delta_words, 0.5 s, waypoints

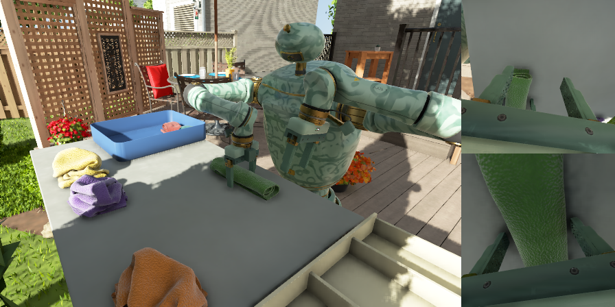R 39 417 776, 0 100 0, 72 -1 69, 92. L 167 291 614, -22 98 -1, -75 -17 -64, 70. Base. Camera 1232, 0 39 92, 100 -1 0

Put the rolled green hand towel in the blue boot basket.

R up 1 near 1 close 14 L right 0 B500500500
